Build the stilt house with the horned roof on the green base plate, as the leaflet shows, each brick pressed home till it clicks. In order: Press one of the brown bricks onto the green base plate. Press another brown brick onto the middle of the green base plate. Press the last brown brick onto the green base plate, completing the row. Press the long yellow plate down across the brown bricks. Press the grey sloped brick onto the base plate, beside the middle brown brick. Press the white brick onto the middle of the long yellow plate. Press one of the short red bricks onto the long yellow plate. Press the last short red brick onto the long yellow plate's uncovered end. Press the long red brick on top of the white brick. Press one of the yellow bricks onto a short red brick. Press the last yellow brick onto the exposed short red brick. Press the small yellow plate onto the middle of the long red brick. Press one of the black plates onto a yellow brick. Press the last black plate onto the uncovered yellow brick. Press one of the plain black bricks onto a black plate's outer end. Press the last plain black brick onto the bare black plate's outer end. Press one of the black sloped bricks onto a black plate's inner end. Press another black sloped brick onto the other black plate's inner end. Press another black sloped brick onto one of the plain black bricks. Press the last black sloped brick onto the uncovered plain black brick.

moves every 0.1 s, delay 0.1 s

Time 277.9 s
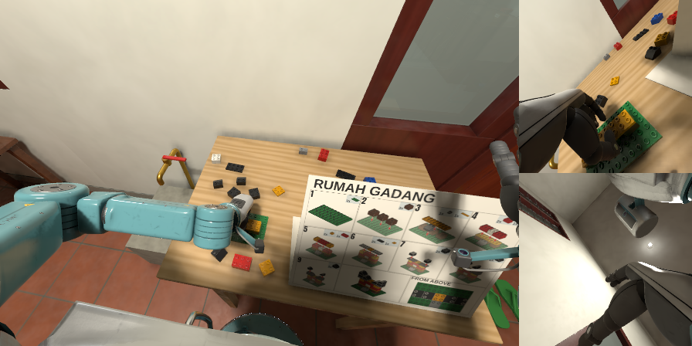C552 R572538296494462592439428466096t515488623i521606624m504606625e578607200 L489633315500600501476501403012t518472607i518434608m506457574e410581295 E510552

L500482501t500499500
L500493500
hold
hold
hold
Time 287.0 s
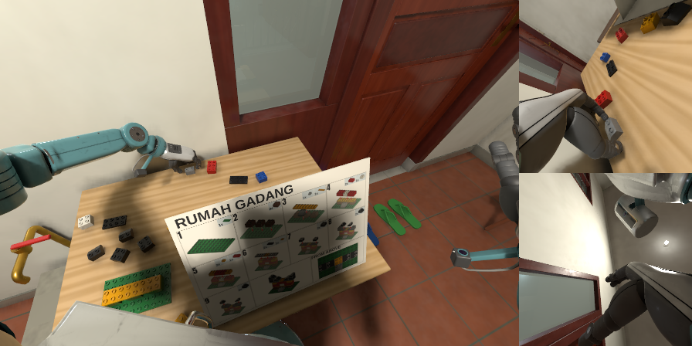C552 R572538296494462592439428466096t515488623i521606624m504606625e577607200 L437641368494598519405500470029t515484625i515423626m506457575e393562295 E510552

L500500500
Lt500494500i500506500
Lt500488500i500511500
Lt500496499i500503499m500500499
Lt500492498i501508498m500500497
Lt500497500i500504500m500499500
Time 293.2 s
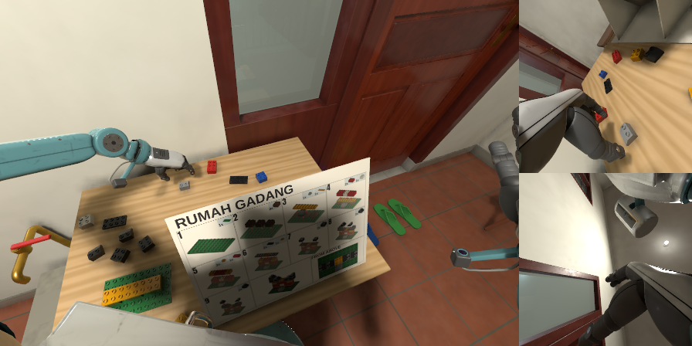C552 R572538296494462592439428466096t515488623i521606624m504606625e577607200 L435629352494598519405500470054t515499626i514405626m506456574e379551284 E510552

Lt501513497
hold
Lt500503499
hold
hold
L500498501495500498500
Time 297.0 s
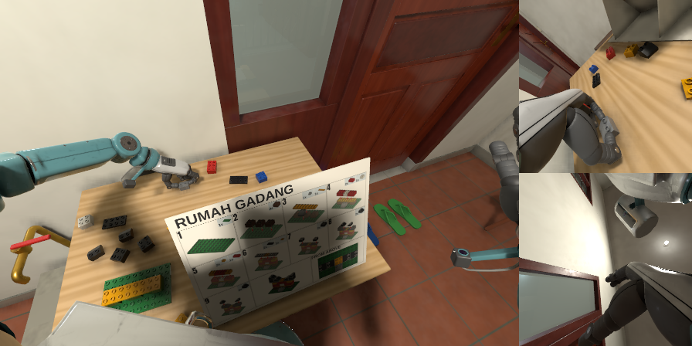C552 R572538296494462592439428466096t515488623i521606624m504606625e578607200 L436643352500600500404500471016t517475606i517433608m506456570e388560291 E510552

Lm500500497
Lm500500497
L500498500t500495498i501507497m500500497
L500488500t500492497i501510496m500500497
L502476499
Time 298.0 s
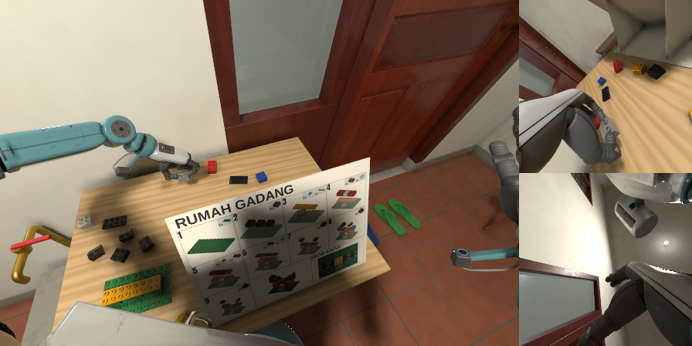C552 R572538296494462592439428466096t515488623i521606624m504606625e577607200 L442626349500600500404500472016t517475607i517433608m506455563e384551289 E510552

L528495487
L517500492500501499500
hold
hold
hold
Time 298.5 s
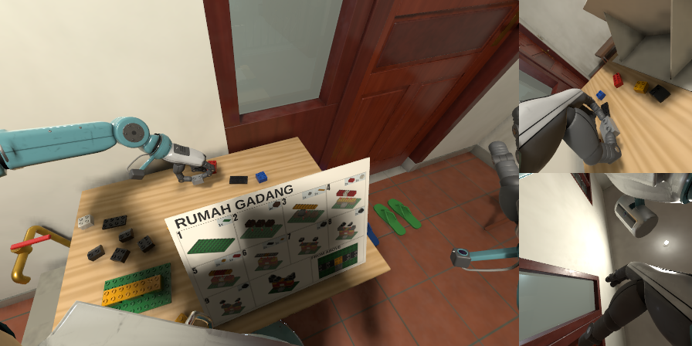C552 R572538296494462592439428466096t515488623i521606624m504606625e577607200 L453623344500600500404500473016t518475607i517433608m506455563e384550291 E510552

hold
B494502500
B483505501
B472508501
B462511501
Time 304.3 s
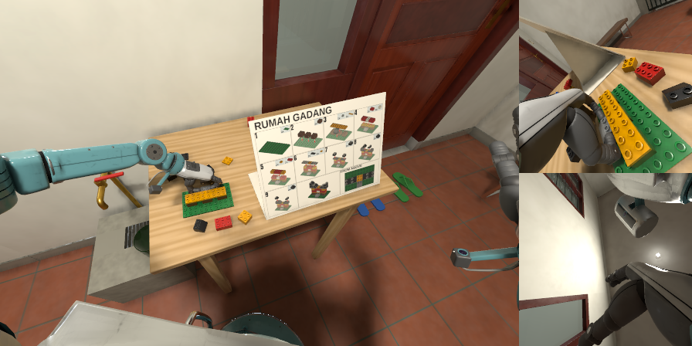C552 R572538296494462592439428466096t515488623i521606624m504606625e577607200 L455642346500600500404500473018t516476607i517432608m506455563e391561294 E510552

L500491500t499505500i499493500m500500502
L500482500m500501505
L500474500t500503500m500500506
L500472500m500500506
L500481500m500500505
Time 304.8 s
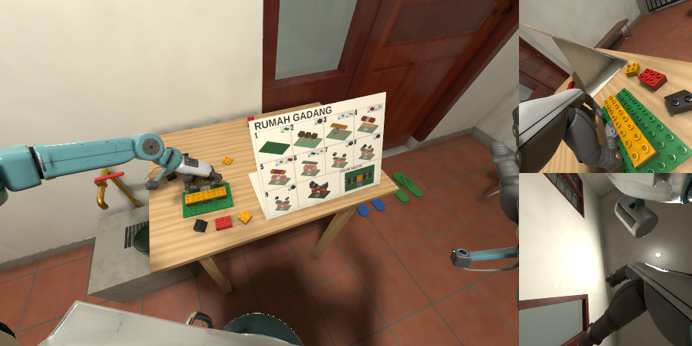C552 R572538296494462592439428466096t515488623i521606624m504606625e577607200 L455636346500600500404500473027t516482607i516425608m506456568e389557293 E510552

Lm500501505
hold
hold
Lt500500501i500499502m500500501
Lt501504508i500493510m499499512
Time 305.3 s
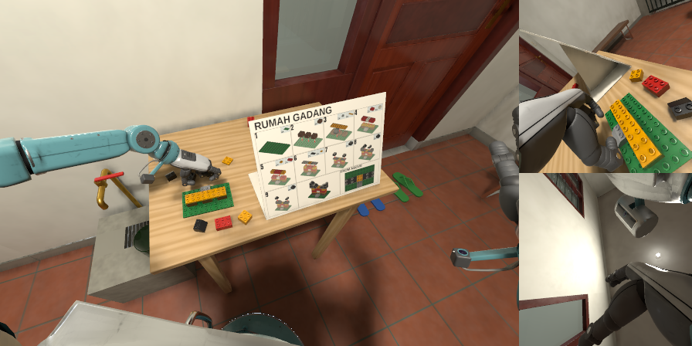C552 R572538296494462592439428466096t515488623i521606624m504606625e577607200 L455631346500600500404500473027t516482607i516424608m506457574e388555293 E510552

Lt502514515i501482516m498489532
Lt499524515i503477513m498461546
Lt497523509i504483506m499441537
Lt501515502i504492501m500449517
Lt499507499i503495499m500477502
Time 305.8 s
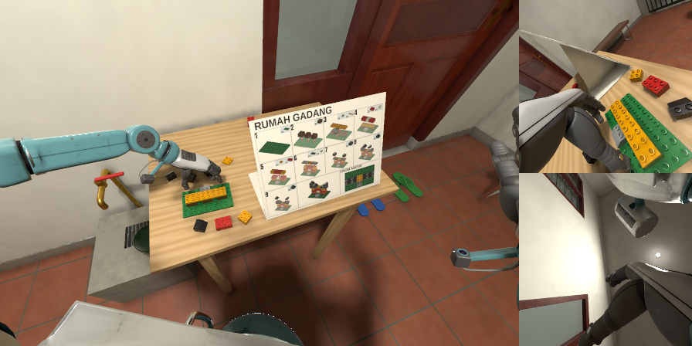C552 R572538296494462592439428466096t515488623i521606624m504606625e577607200 L455631346500600500404500473088t515508624i519398625m504411626e388555293 E510552

Lm500491499
Lm500496500
Li500499500
L504496506500497500500
L511489517500490500500
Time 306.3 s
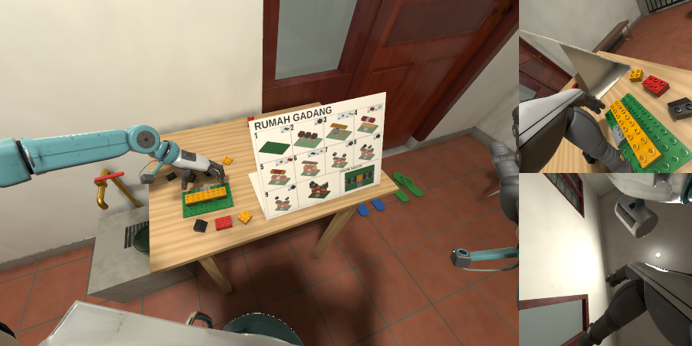C552 R572538296494462592439428466096t515488623i521606624m504606625e578607200 L456630347500600500404500472096t515512623i521394624m504394625e389555294 E510552

L516484526500485500500t500495501i500510501m500505500e512491514
L516481532500482500500t500490501i500512501m500511500e515489516
L514481535500481500500t500488501i500512501m500512500e517489517
L511481537501480500500t500487500i500511500m500512500
L507483538501480500500t500488500i500512500m500512500
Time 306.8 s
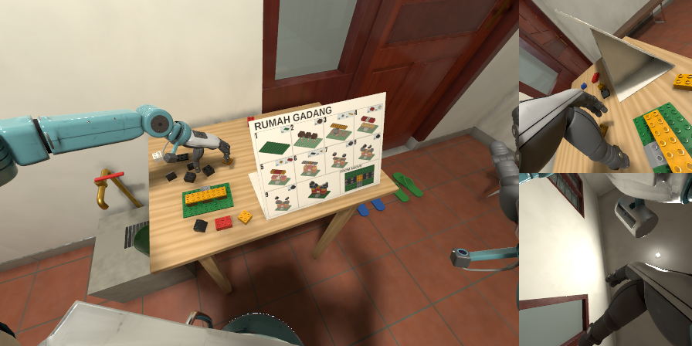C552 R572538296494462592439428466096t515488623i521606624m504606625e577607200 L463622362500600499416499446080t515501625i521407626m504405625e395551300 E510552

L503483539500481500500t500488500i500511500m500512500
L497485540500481500500t500489500i500505500m500512500
L491488540501481500500t500496500i500505500m500505500
L485490539501481500500t500497500i500504500m500504500
L480492536501481500500t500501500i500501500m500501500
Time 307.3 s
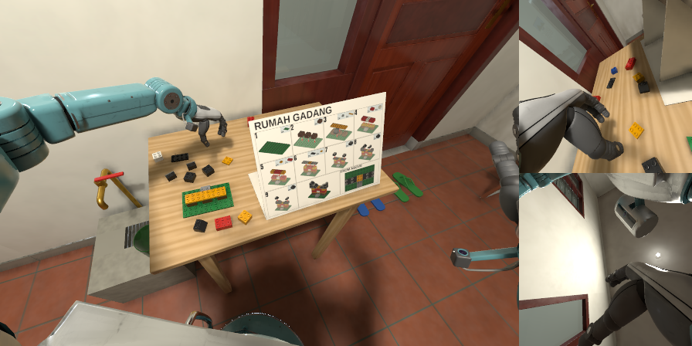C552 R572538296494462592439428466096t515488623i521606624m504606625e577607200 L461614383500600499440500420051t515486625i521420626m504421626e405548307 E510552

L475495533501480500500t500495499i500503499m500503499
L470498530500480500500t500499500i500501500m500501500e513496506
L466500526500481501500t500497500i500503500m500502500
L463502521501481501500t499500500i500500501m500500501
L460505514501481500500i500499500
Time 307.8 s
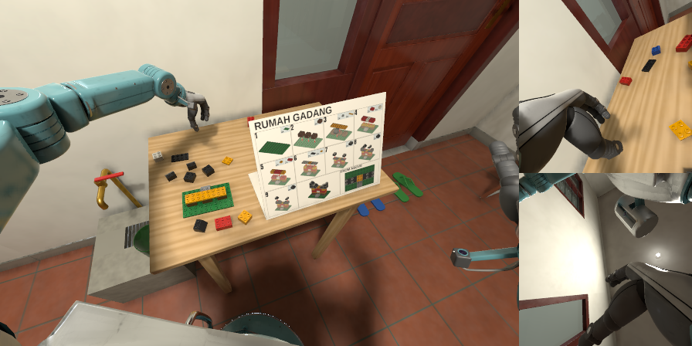C552 R572538296494462592439428466096t515488623i521606624m504606625e577607200 L444613400500600499476499403045t515483624i521424626m504423625e413547311 E510552

L459507509501481500500i500499500m500499500
L458508503500481501500
L459509497500481501500
L460510491500481500500
L461511486500481500500e479496490
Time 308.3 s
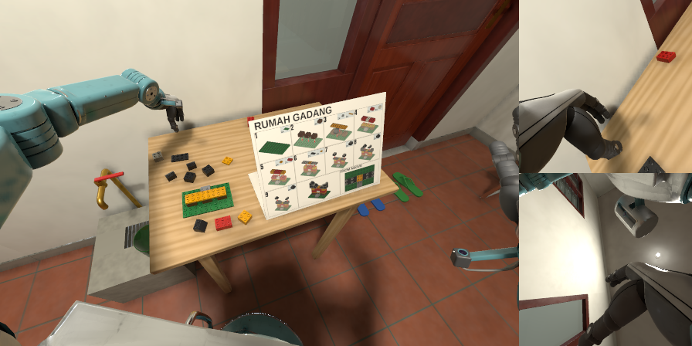C552 R572538296494462592439428466096t515488623i521606624m504606625e577607200 L422617400500600500511500401046t515484624i521423626m504422626e407549308 E510552

L463512481500480500500
L467511477500480500500
L470511474500481500500
L474510474500483500500
L482507480500487500500
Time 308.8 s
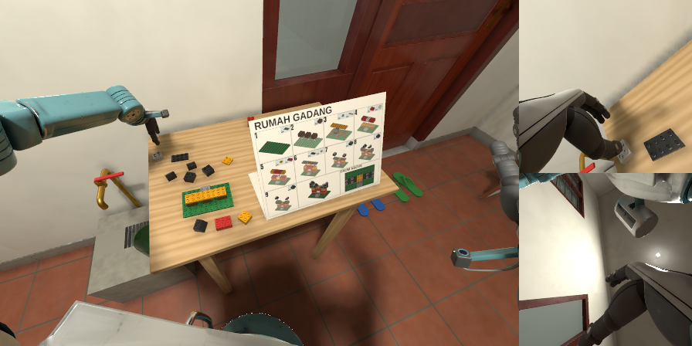C552 R572538296494462592439428466096t515488623i521606624m504606625e578607200 L406622389500600500541500409046t515484624i521423626m504422626e397547303 E510552

L492503490
L498501498
hold
hold
L500514500
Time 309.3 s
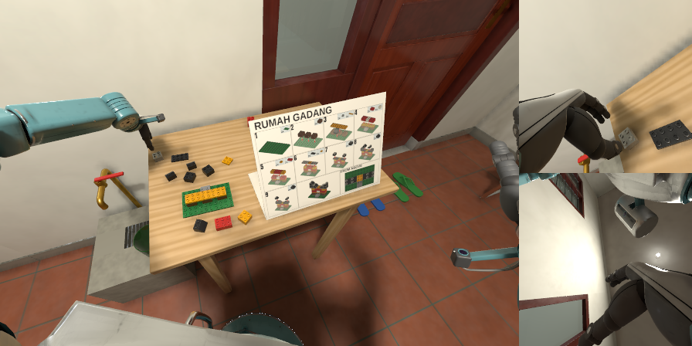C552 R572538296494462592439428466096t515488623i521606624m504606625e578607200 L403624385500600500549500413046t515484624i521423626m504422626e393547300 E510552

L500528501
L500534501
L500531501t500498500i500503500m500503500
L501524500i500502500m500501500e512511505
L501516500t501491499i500506499m500503499
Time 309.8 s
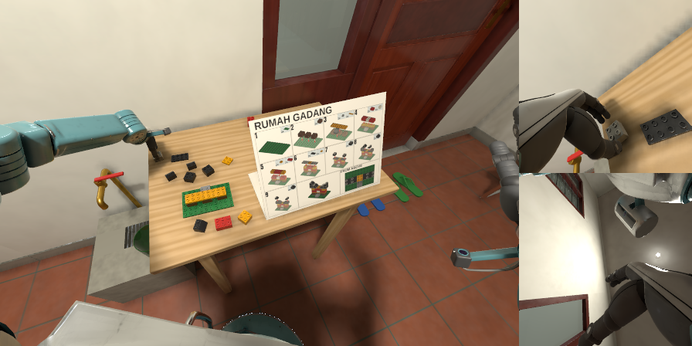C552 R572538296494462592439428466096t515488623i521606624m504606625e578607200 L403639386500600500549500413043t515483624i521425626m504424626e399555302 E510552

L500508500t501500500i500501500m500501500
Lt501494499i500505499m500503499
Lt500501500i500499500m500502500
Lt500497500i500502500m500501500
Lt499501501m500501501
Lt499498501i500504501m500504501
Lt500497500i500504500m500505500
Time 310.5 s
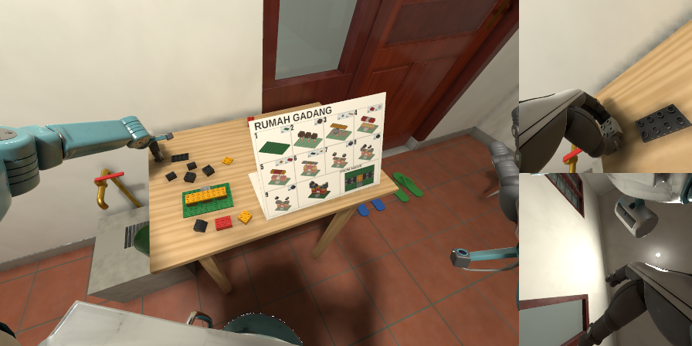C552 R572538296494462592439428466096t515488623i521606624m504606625e577607200 L403641386500600500549500413035t515478624i521429625m504427625e400556302 E510552

Lt500495500i500505500m500506500
Lt500495500m500505500
Lt500495499i500504499m500502499
Lt501488497i500508498m500503498
Lt501482495i499511497m500505498
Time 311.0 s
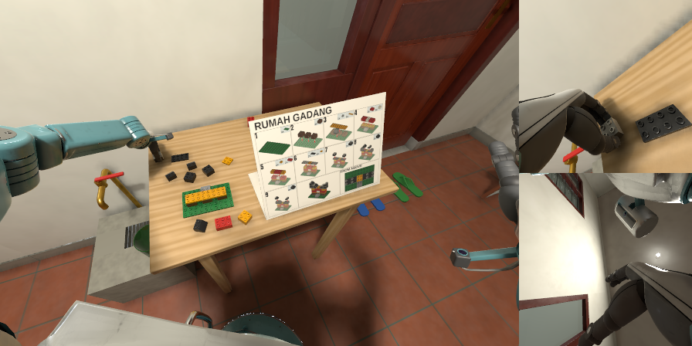C552 R572538296494462592439428466096t515488623i521606624m504606625e577607200 L403641386500600500549500413029t515476625i521432626m504432626e400556302 E510552

Lt501483495
Lt501482495i499513496m500506498
Lm500507498
Lt502483496
L500498500t502480494i500514496
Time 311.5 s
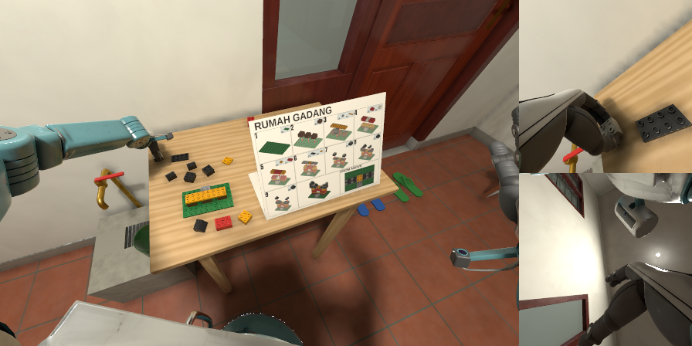C552 R572538296494462592439428466096t515488623i521606624m504606625e577607200 L403641386500600500549500413027t515474624i521433625m504432625e400556302 E510552

L501487499t503473491i500518494m500509497
L505475496500501500500t503472490i499519494
L517470486500503500500t503472490m500510496
L528473476500504500500
L535480470500505500500i500520493
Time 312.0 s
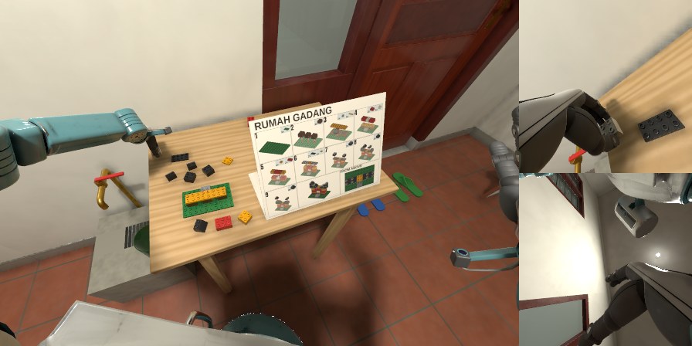C552 R572538296494462592439428466096t515488623i521606624m504606625e577607200 L406632383500600500547500412026t515474624i520433625m504433625e395551300 E510552

L539487467500505500500e488489492
L540492466499504499500
L541495466499504499500
L541497465499505500500
L541499465499505500500
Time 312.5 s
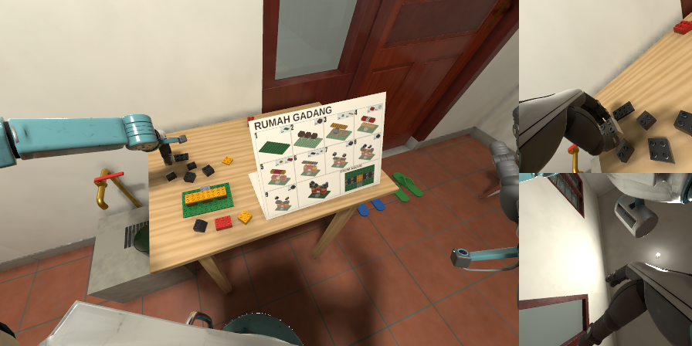C552 R572538296494462592439428466096t515488623i521606624m504606625e577607200 L426625366500600501540501408026t515474624i521433625m504433625e388546296 E510552

L541501466499504500500e507502506
L540503466499504500500e511503509
L540505466500505500500e513506510
L538508467500505500500
L531512474499504500500
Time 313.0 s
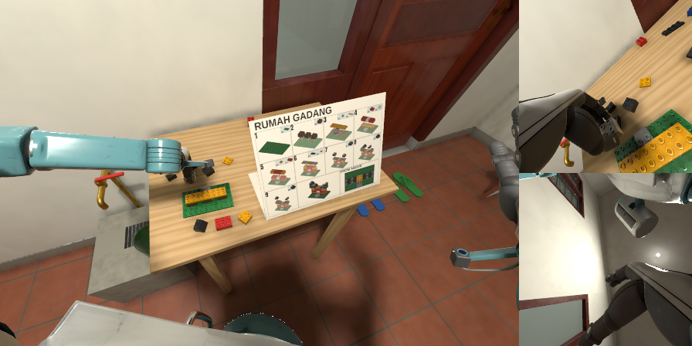C552 R572538296494462592439428466096t515488623i521606624m504606625e577607200 L447626348500600501532501405026t515474624i521433625m504433625e392549299 E510552

L522515482
L511510490
L503504497500501499500
L500501500
hold
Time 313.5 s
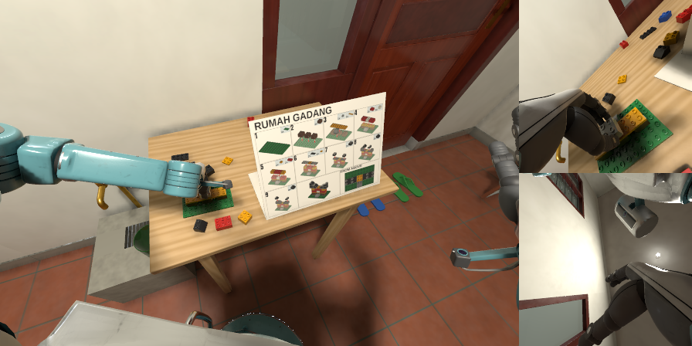C552 R572538296494462592439428466096t515488623i521606624m504606625e577607200 L457631339500600500528500404026t515474624i521433625m504433625e398554302 E510552

hold
L500501501500501500500
L500502501500502500500
L499502501500502500500
hold
L500500500
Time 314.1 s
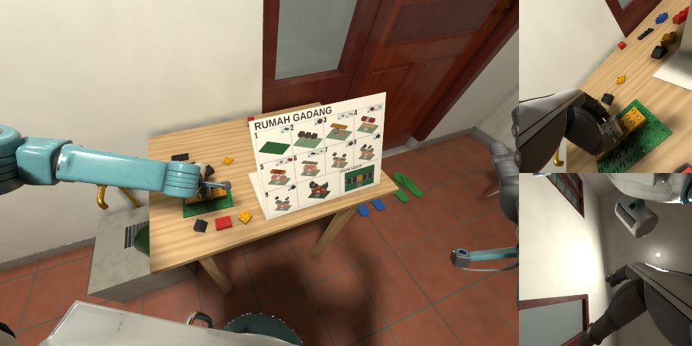C552 R572538296494462592439428466096t515488623i521606624m504606625e577607200 L457631340500600500525500403026t515474624i521433625m504433625e397554301 E510552

hold
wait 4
L500502500
L500505500
L500507500
L500507500
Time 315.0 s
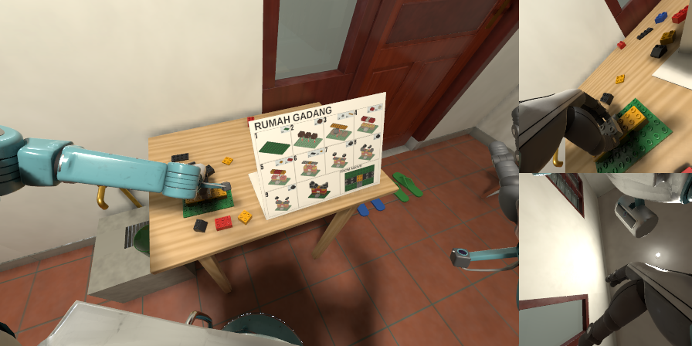C552 R572538296494462592439428466096t515488623i521606624m504606625e577607200 L457632340500600500525500403026t515474624i521434625m504433625e398554302 E510552

L500509500
hold
L500508499
hold
L500509499499500501500
hold
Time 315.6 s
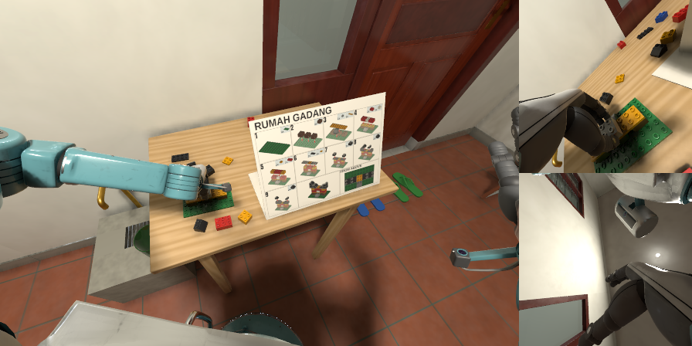C552 R572538296494462592439428466096t515488623i521606624m504606625e577607200 L457633340500600501526501403026t515474624i521434625m504434624e398555302 E510552

hold
L500499500t502478494i499514496m501507498
L500498499t501492499i500505499m500502500
Lt500501500i500499500m500500499
Lt500501500m500499500
